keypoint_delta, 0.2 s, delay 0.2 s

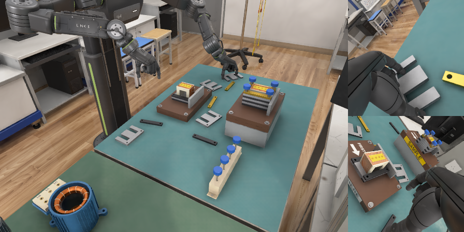R -112 435 877, 0 100 0, 99 0 -17, 46, tips 13 -1 105, 13 80 105, 5 37 62, -8 34 55, -18 33 50. L 273 606 1191, 5 99 -14, -93 0 -38, 46, tips 12 1 104, 13 -79 105, 5 -37 62, -9 -34 55, -18 -33 50. Base. Camera 617, -2 58 81, 100 3 0

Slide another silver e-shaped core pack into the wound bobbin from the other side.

R500500500t500500500i500500500m500500500r500499499l500500500 L500502500517499507483499493t501490501i501512501m500501500r500499499l501500499 B500500500
